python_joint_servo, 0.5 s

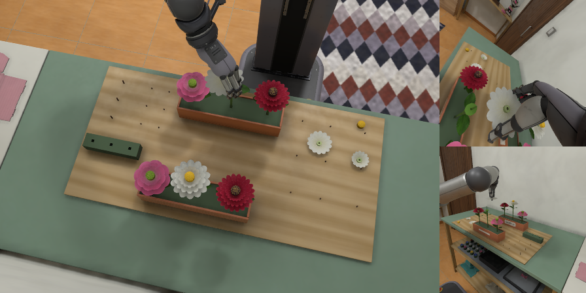R joints 141 65 54 112 -60 -57 -14, 467 -157 1081, 0 -1 -100, 60 80 -1, 80, tips 13 -7 104, 18 86 105, 3 86 106, -10 81 102. Torso joints 765. Base. Camera 886 -65 1859, -31 -8 -95, -21 98 -1
arm.servo_j([2.461, 1.126, 0.936, 1.959, -1.051, -0.996, -0.245])
arm.gripper.move(0.080)
arm.move_thumb(0.013, -0.007, 0.104)
arm.move_index(0.018, 0.086, 0.105)
arm.move_middle(0.003, 0.086, 0.106)
arm.move_ring(-0.010, 0.081, 0.102)
torso.move(0.765)
base.move(0.000, 0.000, 0.000)

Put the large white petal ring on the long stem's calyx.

arm.servo_j([2.502, 1.127, 0.932, 2.021, -1.073, -0.991, -0.157])
arm.gripper.move(0.065)
arm.move_thumb(0.013, -0.003, 0.106)
arm.move_index(0.017, 0.083, 0.106)
